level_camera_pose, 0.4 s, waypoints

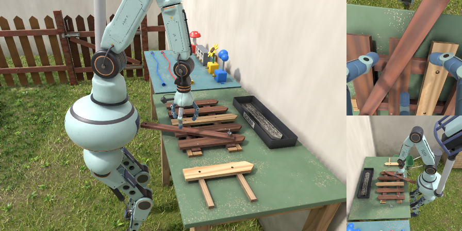R 46 580 929, 1 100 0, 25 -1 97, 86, tips 0 -52 146, 44 25 147, -44 26 146. Base. Camera 673, 0 51 86, 100 0 0
R511645482501600500525499597086t500500500i500500500m500500500 B500500500

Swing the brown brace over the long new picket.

R511651482501600500525500597076t500505500i496497500m504497500
